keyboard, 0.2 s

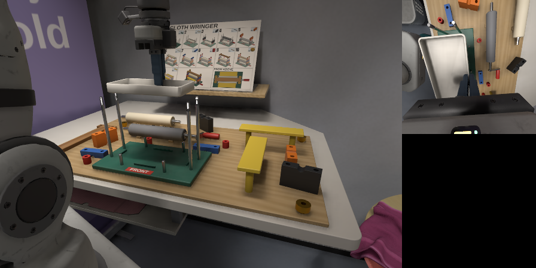R -106 81 585, -1 100 0, 33 0 94, 2. Camera 299, -1 36 93, 100 2 0

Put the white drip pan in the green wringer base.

> a6 f49 s3 x2
